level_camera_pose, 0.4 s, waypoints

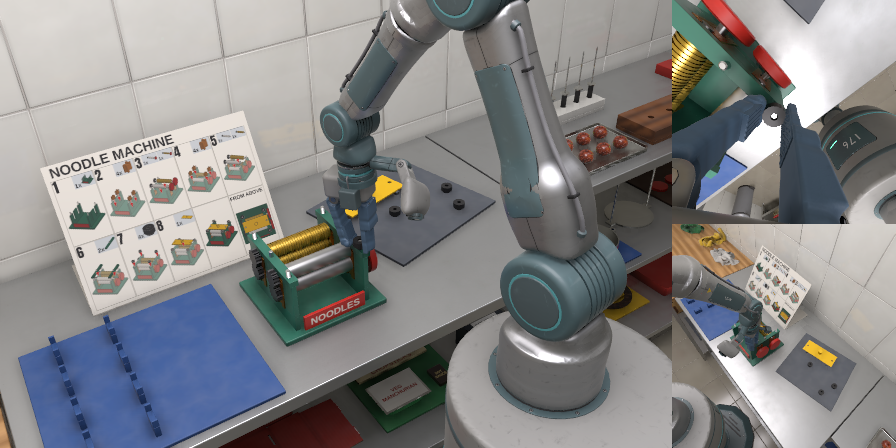R 12 785 1059, 7 100 -4, 88 -8 -46, 23. Base. Camera 928, -3 57 82, 100 5 0
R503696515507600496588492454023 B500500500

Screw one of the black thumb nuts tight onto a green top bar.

R501696513503600492528492404000
